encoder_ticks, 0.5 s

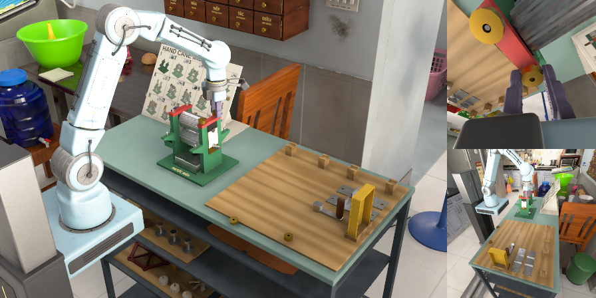R joints 6 22 -12 103 -13 65 166, 519 -124 214, 0 0 -100, 40 91 0, 24. Torso joints 544. Base. Camera -562 -1096 955, 64 57 -52, 65 -76 -3
2117,2301,1913,3215,1905,2793,3937,24,544,0,0,2048

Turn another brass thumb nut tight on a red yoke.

2118,2301,1915,3215,1904,2793,3932,39,544,0,0,2048
